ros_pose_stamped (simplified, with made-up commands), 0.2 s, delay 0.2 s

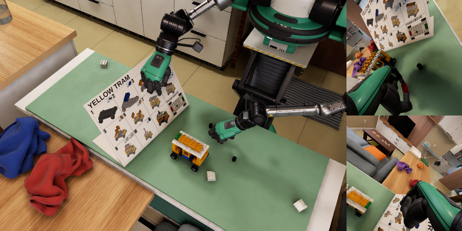R 581 -240 319, -1 0 -100, 100 -2 -1, 0, tips 23 45 81, 17 50 125, 6 43 78, -10 40 67, -23 38 63. L 446 -34 30, 0 -1 -100, -52 85 0, 16, tips 17 -25 107, 17 -67 108, 6 -45 63, -10 -43 56, -22 -42 51. Base. Camera 1112 146 1017, -53 -33 -78, -53 85 0
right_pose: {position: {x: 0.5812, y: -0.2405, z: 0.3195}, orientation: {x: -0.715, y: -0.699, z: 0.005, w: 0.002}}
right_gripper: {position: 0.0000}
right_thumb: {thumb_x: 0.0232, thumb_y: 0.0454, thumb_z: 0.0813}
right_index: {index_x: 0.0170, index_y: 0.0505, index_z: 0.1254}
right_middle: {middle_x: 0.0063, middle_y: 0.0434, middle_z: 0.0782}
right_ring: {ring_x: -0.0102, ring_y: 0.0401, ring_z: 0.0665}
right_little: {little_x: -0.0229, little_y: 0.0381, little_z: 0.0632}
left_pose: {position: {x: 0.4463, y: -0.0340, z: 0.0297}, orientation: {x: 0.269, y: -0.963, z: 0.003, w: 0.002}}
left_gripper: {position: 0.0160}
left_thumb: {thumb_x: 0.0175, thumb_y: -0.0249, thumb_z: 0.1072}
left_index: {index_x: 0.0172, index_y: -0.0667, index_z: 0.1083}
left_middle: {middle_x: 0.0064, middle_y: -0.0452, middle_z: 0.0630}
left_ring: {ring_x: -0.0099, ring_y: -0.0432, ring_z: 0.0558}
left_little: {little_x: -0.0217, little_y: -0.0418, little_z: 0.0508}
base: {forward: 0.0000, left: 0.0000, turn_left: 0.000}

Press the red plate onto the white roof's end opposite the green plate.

right_pose: {position: {x: 0.5825, y: -0.2244, z: 0.2900}, orientation: {x: -0.700, y: -0.712, z: -0.057, w: -0.018}}
right_thumb: {thumb_x: 0.0207, thumb_y: 0.0438, thumb_z: 0.0802}
right_index: {index_x: 0.0173, index_y: 0.0491, index_z: 0.1251}
right_middle: {middle_x: 0.0060, middle_y: 0.0434, middle_z: 0.0744}
right_ring: {ring_x: -0.0102, ring_y: 0.0401, ring_z: 0.0660}
right_little: {little_x: -0.0224, little_y: 0.0385, little_z: 0.0597}
left_pose: {position: {x: 0.4487, y: -0.0344, z: 0.0426}, orientation: {x: 0.280, y: -0.960, z: 0.003, w: 0.003}}
left_gripper: {position: 0.0006}
left_thumb: {thumb_x: 0.0181, thumb_y: -0.0346, thumb_z: 0.1034}
left_index: {index_x: 0.0193, index_y: -0.0569, index_z: 0.1042}
left_middle: {middle_x: 0.0064, middle_y: -0.0449, middle_z: 0.0628}
left_ring: {ring_x: -0.0100, ring_y: -0.0426, ring_z: 0.0560}
left_little: {little_x: -0.0212, little_y: -0.0414, little_z: 0.0511}
base: {forward: 0.0001, left: -0.0001, turn_left: 0.000}
